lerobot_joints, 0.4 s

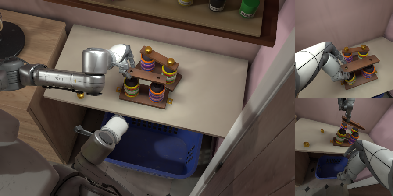R joints 12 32 -68 141 -15 -99 90, 385 -82 102, 6 25 -97, 98 -21 0, 44, tips 12 9 134, 16 92 135, 7 47 80, -11 43 71. L joints 44 17 -57 112 11 -96 96, 604 -54 192, 9 -33 -94, -96 -26 0, 21, tips 13 -17 134, 17 -60 135, 7 -49 67, -11 -47 60. Torso joints 862. Base. Camera 13 -385 1287, 41 18 -89, 44 -90 2
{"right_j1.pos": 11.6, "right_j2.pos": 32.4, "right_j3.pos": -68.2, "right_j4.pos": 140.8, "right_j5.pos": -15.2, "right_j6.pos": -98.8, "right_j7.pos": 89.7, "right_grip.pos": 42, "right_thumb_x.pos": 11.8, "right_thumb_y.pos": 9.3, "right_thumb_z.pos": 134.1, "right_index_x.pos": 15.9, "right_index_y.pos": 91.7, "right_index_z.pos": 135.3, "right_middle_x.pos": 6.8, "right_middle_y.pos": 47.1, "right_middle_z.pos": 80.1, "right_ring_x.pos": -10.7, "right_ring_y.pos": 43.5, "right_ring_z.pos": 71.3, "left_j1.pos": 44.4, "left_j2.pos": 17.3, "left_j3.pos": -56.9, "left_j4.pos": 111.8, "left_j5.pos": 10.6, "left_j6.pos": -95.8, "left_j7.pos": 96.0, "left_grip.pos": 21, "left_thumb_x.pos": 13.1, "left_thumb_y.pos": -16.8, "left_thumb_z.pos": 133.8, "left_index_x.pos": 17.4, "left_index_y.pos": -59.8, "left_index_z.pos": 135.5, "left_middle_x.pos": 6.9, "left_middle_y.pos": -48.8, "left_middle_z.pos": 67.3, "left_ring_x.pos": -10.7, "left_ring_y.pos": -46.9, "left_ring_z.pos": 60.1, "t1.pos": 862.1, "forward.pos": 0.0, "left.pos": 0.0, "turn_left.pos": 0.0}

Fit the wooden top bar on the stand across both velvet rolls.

{"right_j1.pos": 11.6, "right_j2.pos": 32.4, "right_j3.pos": -68.2, "right_j4.pos": 140.8, "right_j5.pos": -15.2, "right_j6.pos": -98.7, "right_j7.pos": 89.7, "right_grip.pos": 42, "right_thumb_x.pos": 11.5, "right_thumb_y.pos": 9.7, "right_thumb_z.pos": 134.1, "right_index_x.pos": 16.0, "right_index_y.pos": 91.5, "right_index_z.pos": 135.3, "right_middle_x.pos": 6.9, "right_middle_y.pos": 47.1, "right_middle_z.pos": 80.2, "right_ring_x.pos": -10.7, "right_ring_y.pos": 43.4, "right_ring_z.pos": 71.0, "left_j1.pos": 40.8, "left_j2.pos": 19.1, "left_j3.pos": -54.6, "left_j4.pos": 111.9, "left_j5.pos": 11.2, "left_j6.pos": -87.3, "left_j7.pos": 95.7, "left_grip.pos": 6, "left_thumb_x.pos": 14.1, "left_thumb_y.pos": -35.1, "left_thumb_z.pos": 131.0, "left_index_x.pos": 20.4, "left_index_y.pos": -41.6, "left_index_z.pos": 128.5, "left_middle_x.pos": 6.9, "left_middle_y.pos": -48.8, "left_middle_z.pos": 67.9, "left_ring_x.pos": -10.7, "left_ring_y.pos": -46.9, "left_ring_z.pos": 60.2, "t1.pos": 862.1, "forward.pos": 0.0, "left.pos": 0.1, "turn_left.pos": 0.0}
